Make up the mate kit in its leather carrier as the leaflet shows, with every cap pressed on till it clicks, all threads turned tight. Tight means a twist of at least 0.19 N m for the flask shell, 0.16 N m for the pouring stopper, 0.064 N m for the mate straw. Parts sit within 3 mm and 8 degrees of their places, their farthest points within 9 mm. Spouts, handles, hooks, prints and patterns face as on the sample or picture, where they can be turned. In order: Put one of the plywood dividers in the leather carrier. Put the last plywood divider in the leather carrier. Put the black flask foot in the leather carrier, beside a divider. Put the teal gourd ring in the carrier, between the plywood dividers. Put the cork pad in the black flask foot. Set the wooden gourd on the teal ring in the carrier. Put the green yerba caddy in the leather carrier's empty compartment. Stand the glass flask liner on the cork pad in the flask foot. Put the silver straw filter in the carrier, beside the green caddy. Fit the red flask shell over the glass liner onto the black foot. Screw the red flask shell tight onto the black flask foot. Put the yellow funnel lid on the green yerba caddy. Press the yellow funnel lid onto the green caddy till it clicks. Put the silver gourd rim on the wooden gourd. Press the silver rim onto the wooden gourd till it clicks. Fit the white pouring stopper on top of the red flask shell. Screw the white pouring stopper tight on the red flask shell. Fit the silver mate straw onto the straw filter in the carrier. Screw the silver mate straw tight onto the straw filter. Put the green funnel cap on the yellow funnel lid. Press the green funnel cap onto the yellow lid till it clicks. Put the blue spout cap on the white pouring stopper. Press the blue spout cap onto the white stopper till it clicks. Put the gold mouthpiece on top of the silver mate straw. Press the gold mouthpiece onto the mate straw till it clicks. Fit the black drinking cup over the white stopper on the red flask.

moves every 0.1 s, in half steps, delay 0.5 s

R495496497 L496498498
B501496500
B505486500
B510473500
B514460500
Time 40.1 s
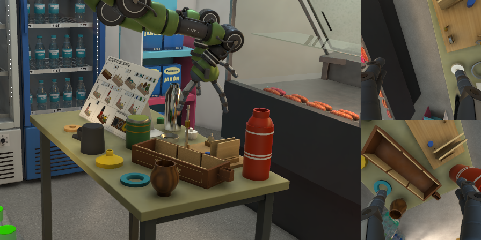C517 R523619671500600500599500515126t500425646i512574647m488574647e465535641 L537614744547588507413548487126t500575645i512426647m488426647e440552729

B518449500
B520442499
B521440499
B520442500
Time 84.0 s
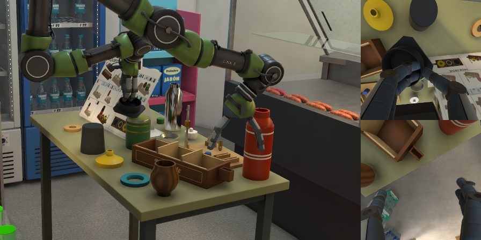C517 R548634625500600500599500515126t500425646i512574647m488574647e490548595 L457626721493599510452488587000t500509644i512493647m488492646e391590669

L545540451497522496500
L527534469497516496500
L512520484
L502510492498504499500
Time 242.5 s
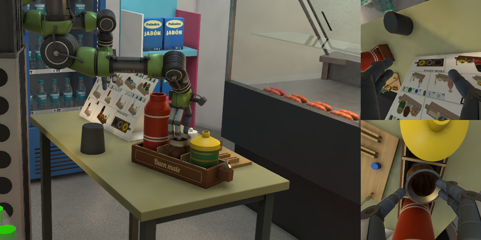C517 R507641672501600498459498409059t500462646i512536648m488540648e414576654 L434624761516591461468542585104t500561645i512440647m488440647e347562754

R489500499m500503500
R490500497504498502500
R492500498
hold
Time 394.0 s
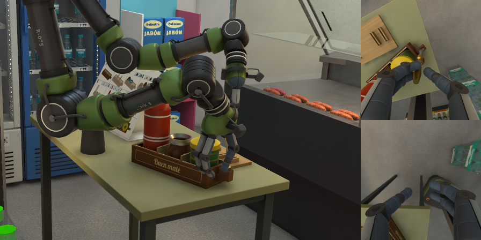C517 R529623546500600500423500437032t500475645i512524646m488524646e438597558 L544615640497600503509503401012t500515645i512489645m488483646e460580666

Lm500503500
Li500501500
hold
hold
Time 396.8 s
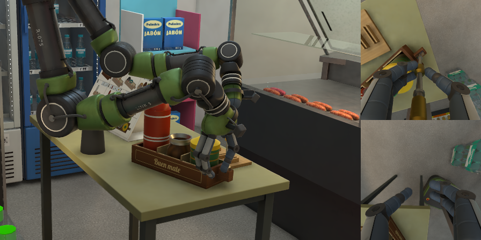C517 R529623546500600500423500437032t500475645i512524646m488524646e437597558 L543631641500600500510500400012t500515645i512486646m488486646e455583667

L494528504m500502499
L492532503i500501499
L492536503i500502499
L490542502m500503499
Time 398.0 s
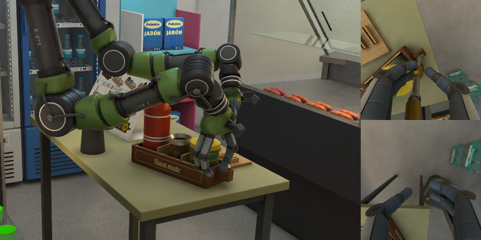C517 R528623546500600500423500437032t500475645i512524646m488524646e438597558 L543633641501600500510500400015t500516646i512485647m488484647e456583667

L490544506i500500499
L490546506i500500499
hold
L488548505
hold
L488550505
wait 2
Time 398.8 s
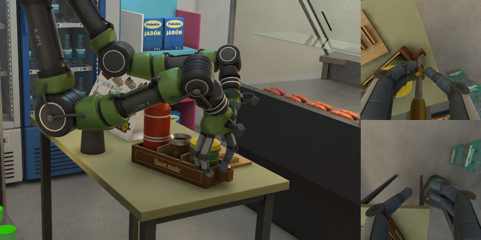C517 R528623546500600500423500437032t500475645i512524646m488524646e438597558 L543634641501600500510500400014t500516646i512486646m488485647e456583667

L491538505t500508499i500492500m500494499
L496526505m500492499
L498514504t500506500m500491500
L501500503i500497500m500495500
L498486504m500498500
L496468503m500500501
L495444502
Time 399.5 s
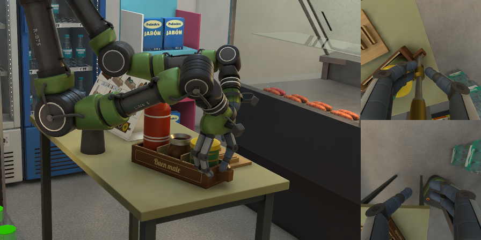C517 R528623546500600500423500437032t500475645i512524646m488524646e438597558 L543634641501600500510500400016t500518646i512484646m488484646e455583667

L496426500
L496416500
L498416499
L500418500
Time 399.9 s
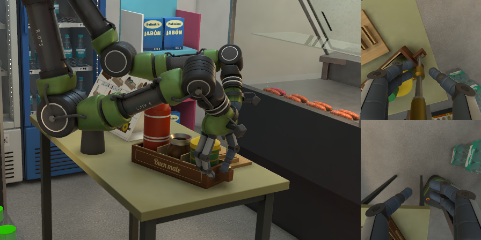C517 R529623546500600500423500437032t500475645i512524646m488524646e438597558 L544633641500600500510500400030t500524646i512478646m488477646e456583667

L499424502
L497436501
L496452503
L497474501
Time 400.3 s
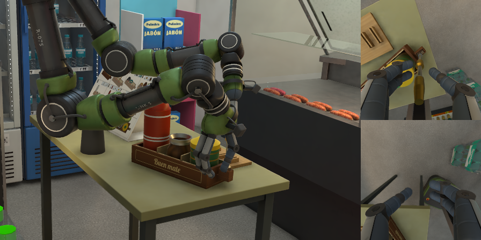C517 R529623546500600500423500437032t500475645i512524646m488524646e438597558 L543623641500600500510500400030t500524646i512478646m488477647e457582667

L497488501
hold
hold
hold
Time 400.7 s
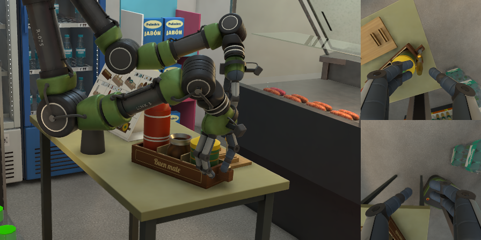C517 R529623546500600500423500437032t500475645i512524646m488524646e438597558 L544611641500600500510500400030t500524646i512478646m488477647e460580667

R494494508500494500500t500491500i500508500m500509500 L501490512
R488488516500486500500t500483500i500517500m500517500 L508480524
R473488540500474500500t500476500i500524500m500524500 L519478552
R458492566500464500500t500476500i500525500m500524500 L529486577
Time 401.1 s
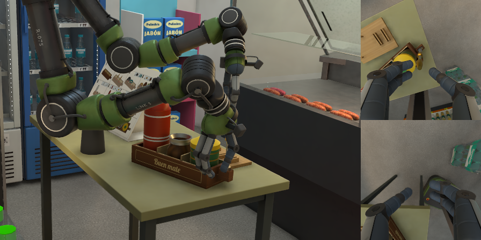C517 R529623546500600500423500437032t500475645i512524646m488524646e437597558 L543606641500600500510500400030t500524646i512478646m488477647e461579667

R443502593500458500500i500517500 L537498601
R434506608500456500500 L543502612
R428512614500454500500 L543504617
R426514615500454500500 L543500617
R428516614502454501500 L543498617
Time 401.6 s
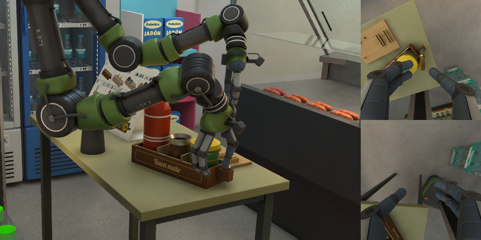C517 R528622549500600500427500432062t500459646i512539647m488539647e437597558 L545604644500600500510500400030t500524646i512478646m488477647e462578668

R428518614502456501500 L543496617
R428518614502456501500 L541494616
R428518614502456501500 L538494612
R427516613502456501500 L535496602503500499500
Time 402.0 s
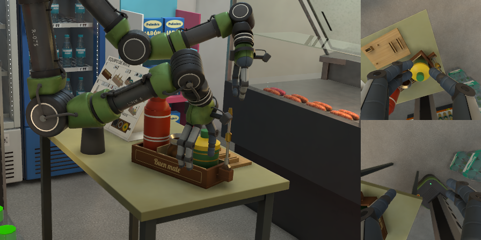C517 R518623566500600500447500415094t500444646i512555647m488555647e428598562 L552604662499600499510500400030t500524646i512478646m488477647e468573676

R427516613503456499500 L527502585
R427516613503456499500 L518512558
R428518614502456501500 L508518533
R428518614502456501500 L502514514
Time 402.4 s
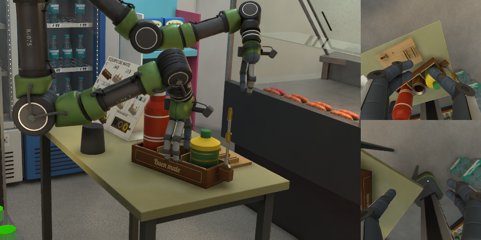C517 R507625583500600500468499405095t500443646i512556647m488555647e419599563 L559604679499600499510499400030t500524646i512478646m488477647e475565685

R428516614502454501500
R428514614502454501500
R428514614502454501500
R428514614502456501500
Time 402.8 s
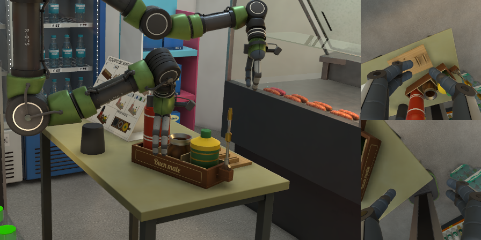C517 R493628605500600500497500400095t500443646i512556647m488555647e414598561 L566604697499600500510500400030t500524646i512478646m488477647e480555693

R427514616502456501500
R427512616502456501500
R427512616502456501500
R427510616502454501500
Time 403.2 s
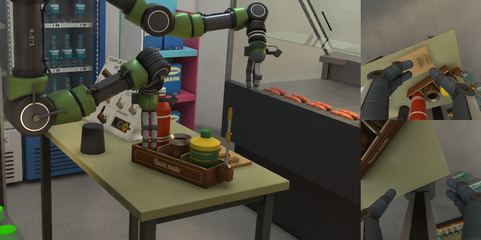C517 R481631624500600499524499403095t500443646i512556647m488555647e416599561 L566606699500600500510500400030t500524646i512478646m488477647e481554694

R427510616502454501500
R427510616502456501500
R427510613502456501500
R427510613502456501500
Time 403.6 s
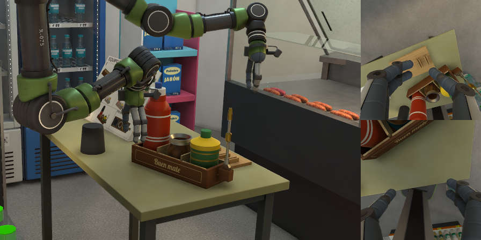C517 R469634644500600499549499413095t500443646i512556647m488555647e422599566 L566606699500600500510500400030t500524646i512478646m488477647e481554694

R427510613502454501500
R427510613502454501500
R426510611502454501500
R427510609502456501500
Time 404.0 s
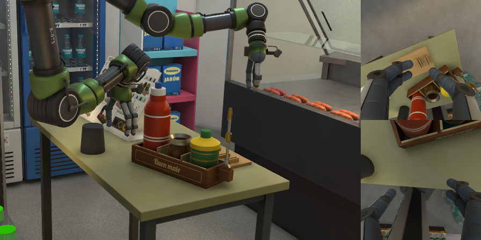C517 R457636664500600499570499429095t500443646i512556647m488555647e428597578 L566606699500600500510500400030t500524646i512478646m488477647e481554694

R428512605502456501500
R438516590502458501500
R450518569502462501500
R468516542502472501500
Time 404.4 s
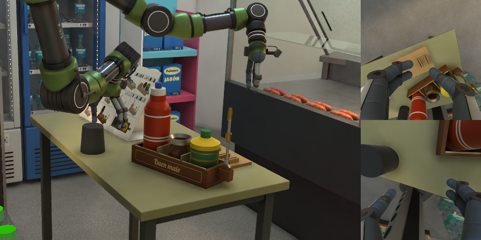C517 R444638684500600499587499450095t500443646i512556647m488555647e431593594 L566606700500600500510500400030t500524646i512478646m488477647e481554694

R480514522502480501500
hold
R496504500
hold
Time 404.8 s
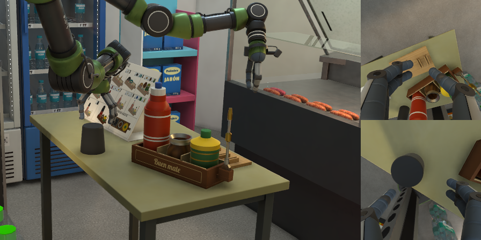C517 R433641702500600499597499475095t500443646i512556647m488555647e431583613 L566606700500600500510500400030t500524646i512478646m488477647e481554694

hold
hold
hold
hold
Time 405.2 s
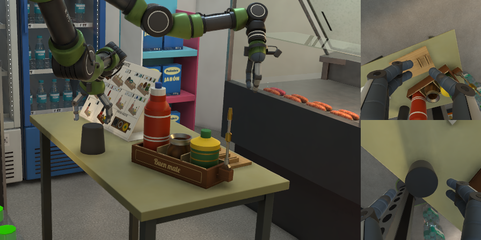C517 R428644708500600500599500489095t500443646i512556647m488555647e430578621 L566606700500600500510500400030t500524646i512478646m488477647e481554694

L498498495
hold
hold
L497496496
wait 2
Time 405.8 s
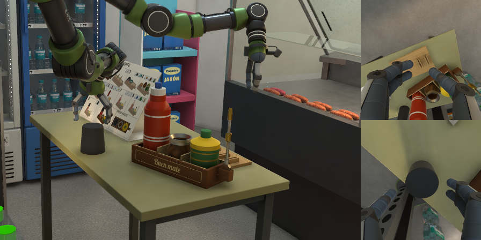C517 R428644708500600500599500489095t500443646i512556647m488555647e430578621 L566606700500600500510500400030t500524646i512478646m488477647e481554694

hold
R500512500
R503528504
R503542504
R502550501
R499556497
R499556497
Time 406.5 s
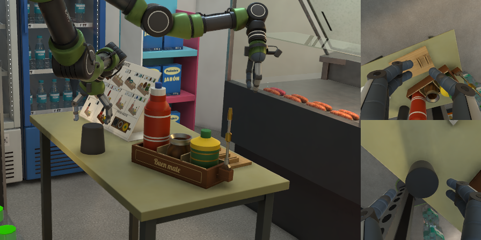C517 R428644708500600500599500489095t500443646i512556647m488555647e430578621 L566606699500600500510500400030t500524646i512478646m488477647e481554693

R499548497
R499538497
R498522499
hold
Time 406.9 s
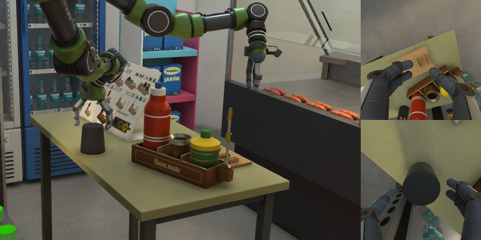C517 R429650709500600500599500489095t500443646i512556647m488555647e431576624 L566606699500600500510500400030t500524646i512478646m488477647e481554693

hold
hold
hold
hold
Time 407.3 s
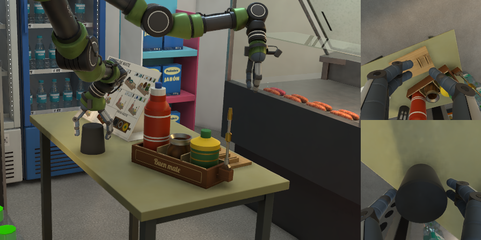C517 R429659709500600500599500489095t500443646i512556647m488555647e431572627 L566606699500600500510500400030t500524646i512478646m488477647e481554693

R498498495
hold
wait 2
Rt500504500i500497500m500496500 L488494512500496500500
R499500497i500496500m500495500 L479490530500494500500
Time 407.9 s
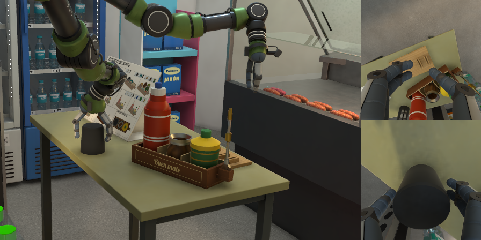C517 R429660709500600500599500489095t500443646i512556647m488555647e432571628 L566606699500600500510500400030t500524646i512478646m488477647e481554693

Rt500504500i500496500m500495500 L460498558500490500500
Rt500504500i500496500m500495500 L446510583499488502500
Rt500504500i500496500m500495500 L433524601499484502500
Rt500505500i500496500m500495500 L427530607499484502500
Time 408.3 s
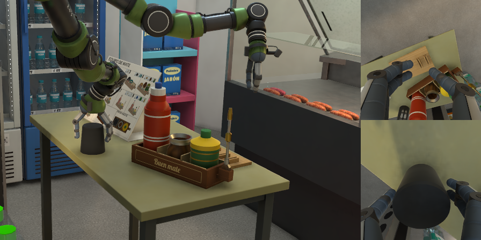C517 R429660709500600500599500489095t500443646i512556647m488555647e431572628 L566606699500600500510500400030t500524646i512478646m488477647e481554693

Rt500505500i500496500m500495500 L425532608500482500500
Rt500505500i500495500m500495500 L423532607500482500500
Rt500499500m500499500 L421530606500482500500
Rt500499500i500495500 L418530607500482500500
